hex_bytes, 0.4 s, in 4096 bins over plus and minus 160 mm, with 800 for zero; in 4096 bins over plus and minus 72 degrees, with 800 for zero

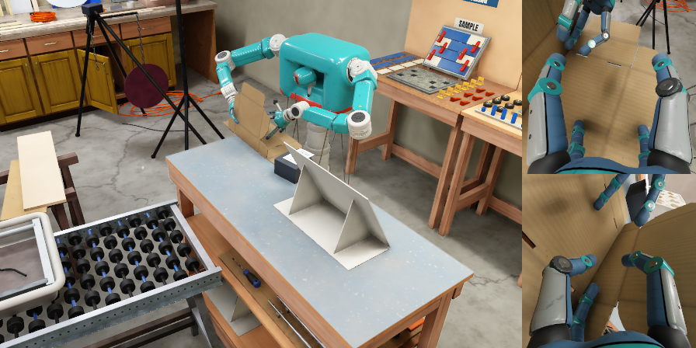R -85 1009 2037, 34 41 -85, -72 -47 -51, 52, tips 0 -30 123, 30 0 123, 0 36 124, -29 0 123. L 43 1014 2023, -62 61 49, 10 -56 82, 125, tips 0 73 123, 73 0 123, 0 -65 127, -73 0 123. Base. Camera 1067, 0 54 84, 100 0 0

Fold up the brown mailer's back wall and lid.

8067F67F88038037EABA88008008008008008008007C57E98008008008008008008008008000008008008008008008008007F27DE800800800800800800
